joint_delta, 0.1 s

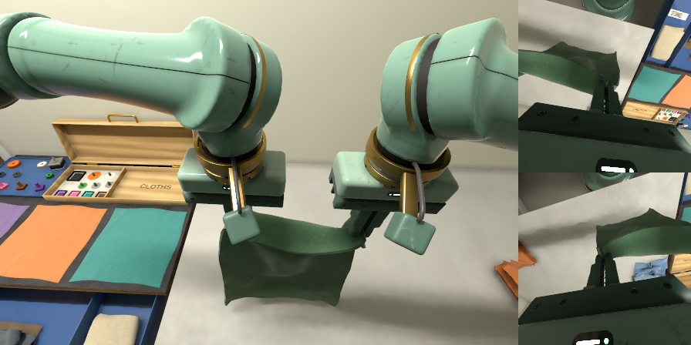R joints 93 28 -73 124 142 -131 136, 343 -81 1180, 9 1 -100, -13 99 0, 4. L joints 107 30 -86 128 138 -112 143, 319 84 1178, 8 1 -100, -13 99 0, 4. Torso joints 424. Base. Head 11 43. Camera 121 17 1467, 72 15 -68, 20 -98 0

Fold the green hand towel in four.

R500500500500500500500499 L501500499500500500502498 B500500500
